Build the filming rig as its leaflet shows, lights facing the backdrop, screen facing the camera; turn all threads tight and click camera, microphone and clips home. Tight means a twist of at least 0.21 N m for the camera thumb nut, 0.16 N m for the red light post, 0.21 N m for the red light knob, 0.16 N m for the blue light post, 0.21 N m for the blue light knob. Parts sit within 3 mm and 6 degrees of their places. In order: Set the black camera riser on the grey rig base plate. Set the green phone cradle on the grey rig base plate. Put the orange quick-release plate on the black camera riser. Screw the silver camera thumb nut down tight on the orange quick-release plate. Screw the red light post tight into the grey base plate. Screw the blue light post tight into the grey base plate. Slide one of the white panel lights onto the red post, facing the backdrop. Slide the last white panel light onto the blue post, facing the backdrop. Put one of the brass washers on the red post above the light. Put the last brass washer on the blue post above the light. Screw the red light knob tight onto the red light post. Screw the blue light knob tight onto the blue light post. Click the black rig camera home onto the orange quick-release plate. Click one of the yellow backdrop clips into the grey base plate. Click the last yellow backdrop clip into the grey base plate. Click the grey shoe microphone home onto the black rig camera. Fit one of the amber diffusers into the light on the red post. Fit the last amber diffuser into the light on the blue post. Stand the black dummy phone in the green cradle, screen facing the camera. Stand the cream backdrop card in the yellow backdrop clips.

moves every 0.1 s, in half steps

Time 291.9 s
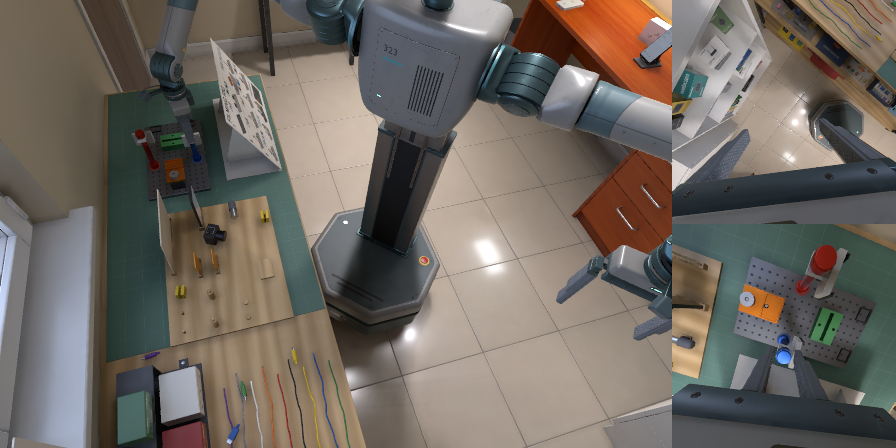C557 R392761500500600500447500584037e421640560 L630681321500600500412500548128e696632372

R501498502500358500500e500498500
R502498500500358500500
R502498500500358500500
R502498500500358500500
R502498500500358500500e497498495
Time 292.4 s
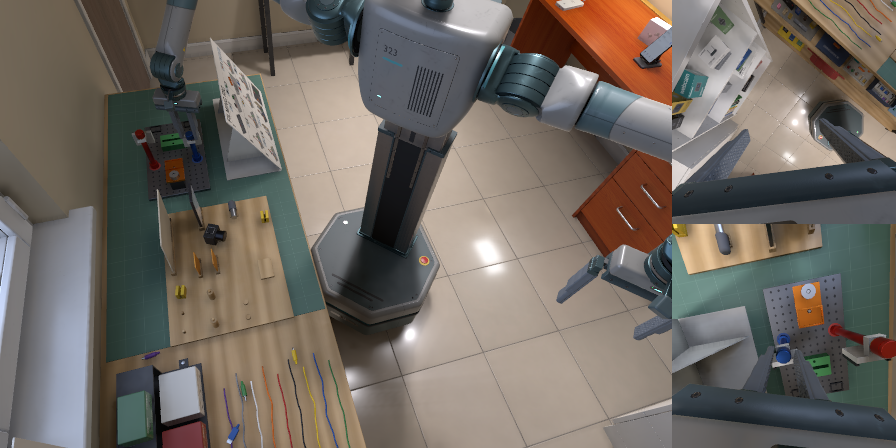C557 R392761500499600500400499495037e421639559 L630681321500600500412500548128e695633372

R501500502500358500500
R501500502500358500500
R501498502500358500500e497498495
R502498500500366500500
R500498500500404500500
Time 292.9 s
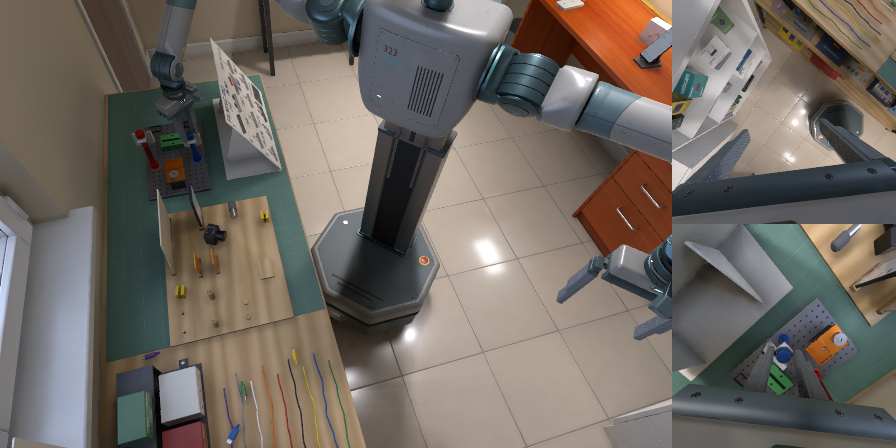C557 R392761500500600499452499412037e420638559 L630681321500600500412500548128e695633372

hold
hold
R501498502500496500500
hold
hold
hold
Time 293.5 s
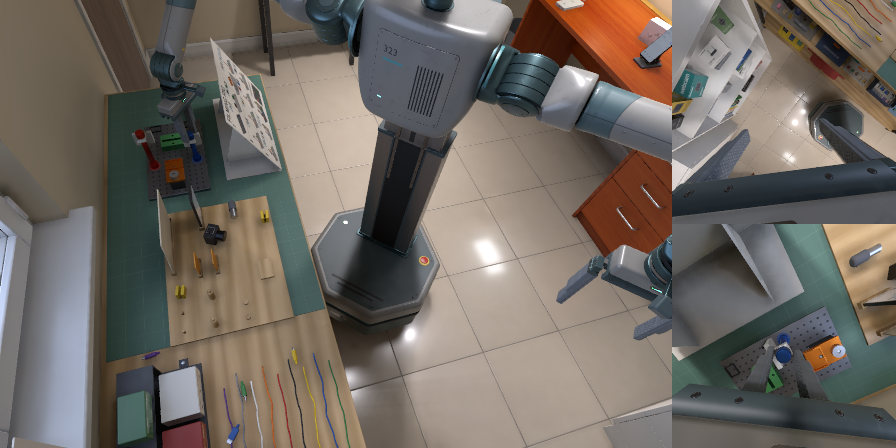C557 R392761500500600499465499406037e420638559 L630681321500600500412500548128e695633372

R501500502500546500463
R501500502500592500500e500508500
R500500500500628500500
R500500500500638500500
R500500500500640500500e503506507
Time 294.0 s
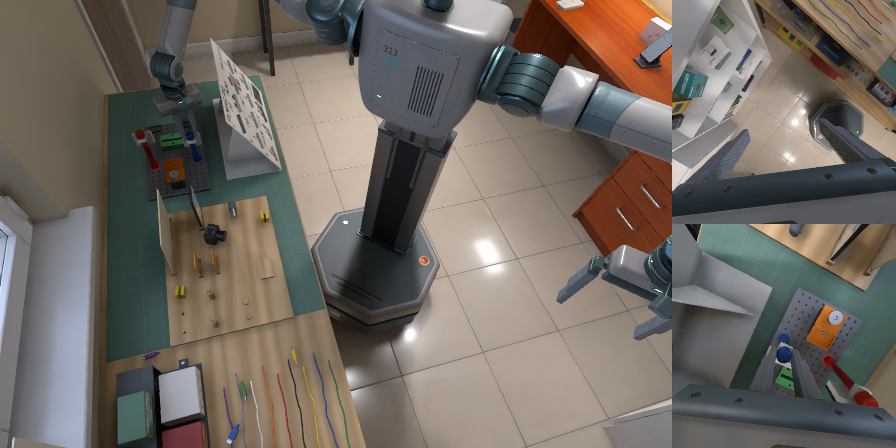C557 R392761501500600500411500454027e420638559 L630681321500600500412500548128e695633372

R500500500500640500500
R500500500498640500500
R500500500498640500500
R500500500500640500500e501508502
R500500500500638500500
